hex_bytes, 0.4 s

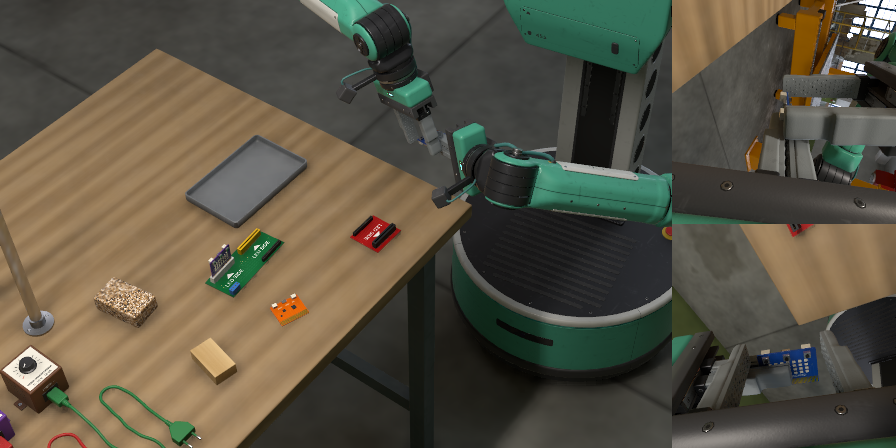R 72 1266 1399, 30 93 -22, -47 34 81, 63. L 99 1269 1401, -47 32 82, -17 -95 28, 1. Camera 1427, -4 72 69, 100 6 0

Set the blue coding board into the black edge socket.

94682169D79C8167AA6D97A58C8787821844874FFF
